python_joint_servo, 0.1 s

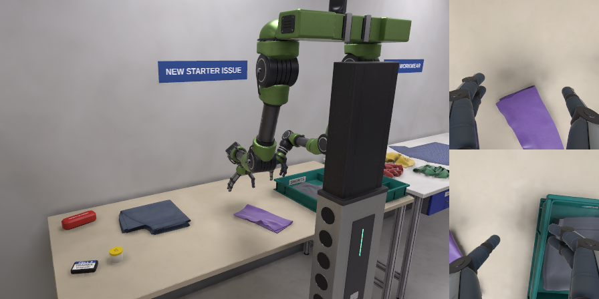R joints 8 14 74 39 -93 69, 562 -214 130, 14 0 -99, 18 -98 2, 79, tips 0 -49 146, 12 47 147, -12 47 147. L joints -14 10 76 38 -76 83, 549 45 121, 21 1 -98, -18 -98 -4, 126, tips 0 73 145, 12 -71 147, -12 -71 147. Torso joints 841. Base. Camera -831 976 815, 82 -49 -28, -51 -86 0
right.servo_j([0.134, 0.236, 1.290, 0.679, -1.630, 1.212])
right.gripper.move(0.079)
right.move_thumb(0.000, -0.049, 0.146)
right.move_index(0.012, 0.047, 0.147)
right.move_middle(-0.012, 0.047, 0.147)
left.servo_j([-0.243, 0.182, 1.331, 0.664, -1.327, 1.454])
left.gripper.move(0.126)
left.move_thumb(0.000, 0.073, 0.145)
left.move_index(0.012, -0.071, 0.147)
left.move_middle(-0.012, -0.071, 0.147)
torso.move(0.841)
base.move(0.000, 0.000, 0.000)

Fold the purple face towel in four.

right.servo_j([0.135, 0.235, 1.291, 0.679, -1.630, 1.211])
left.servo_j([-0.239, 0.191, 1.304, 0.653, -1.419, 1.334])
left.gripper.move(0.118)
left.move_thumb(0.000, 0.068, 0.145)
left.move_index(0.012, -0.066, 0.147)
left.move_middle(-0.012, -0.066, 0.147)
